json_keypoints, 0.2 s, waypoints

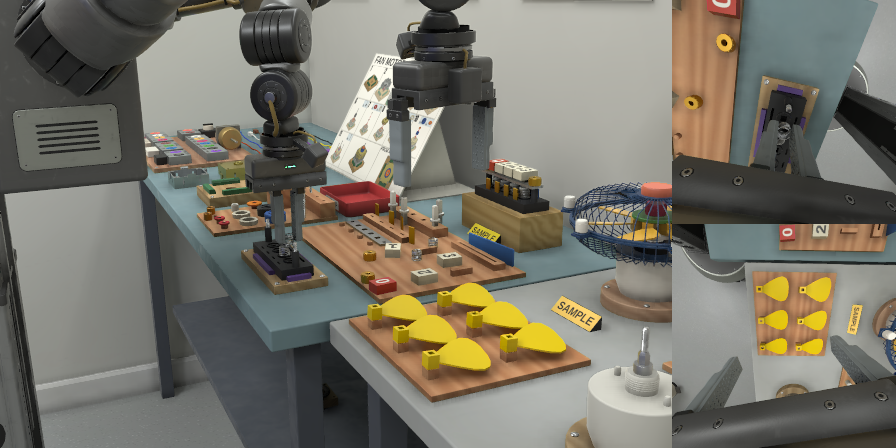R 450 -351 1074, 0 0 -100, 95 31 0, 110. L 336 -55 924, 0 0 -100, -100 -7 0, 16. Base. Camera 69 -1175 1274, 28 92 -28, 95 -30 -3
{"right": {"points": [449.8, -351.1, 1193.5, 388.1, -370.6, 1073.3, 511.8, -330.5, 1073.7]}, "left": {"points": [336.0, -55.1, 1044.5, 317.9, -55.7, 924.5, 353.5, -53.4, 924.4]}, "base": [0.0, 0.0, 0.000]}

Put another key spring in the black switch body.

{"right": {"points": [449.8, -351.0, 1193.5, 388.1, -370.6, 1073.3, 511.8, -330.4, 1073.7]}, "left": {"points": [335.9, -55.1, 1028.3, 325.9, -55.4, 908.3, 345.8, -54.1, 908.3]}}
